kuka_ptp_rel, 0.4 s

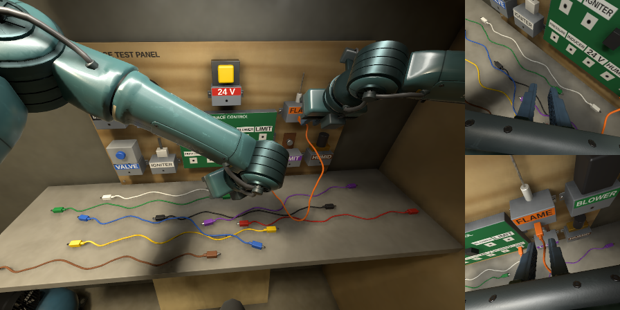R joints 124 49 -110 114 -110 66 -110, 550 -195 277, 72 3 -69, 2 -100 -2, 20. L joints 118 1 -116 107 -101 92 -44, 454 38 159, 58 41 -70, 57 -82 0, 20. Torso joints 385. Base. Head 0 35. Camera 117 0 479, 81 0 -58, 0 -100 0

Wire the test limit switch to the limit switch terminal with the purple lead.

R: PTP_REL {A1 2.43, A2 8.18, A3 -3.06, A4 10.04, A5 -3.41, A6 7.53, A7 11.39}
L: PTP_REL {A1 -3.85, A2 -4.23, A3 0.06, A4 -6.18, A5 7.03, A6 5.41, A7 10.80}
